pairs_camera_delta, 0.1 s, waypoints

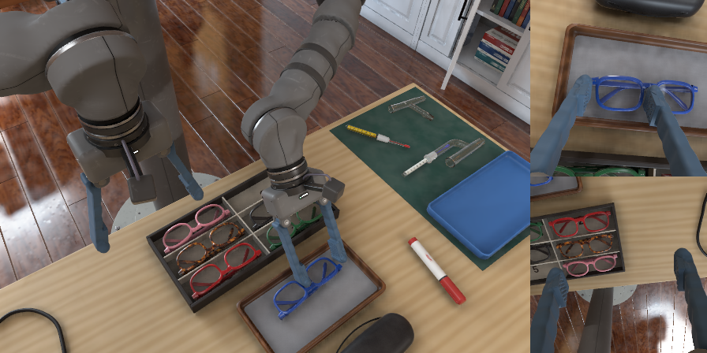R -156 50 583, 1 64 77, -81 46 -37, 124. L 94 149 739, 32 89 33, -83 43 -36, 62. Camera 705, -1 -64 -77

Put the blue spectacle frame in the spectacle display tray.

R: position x=+0 y=+0 z=+0 | L: position x=+1 y=+1 z=+1 grip=-16
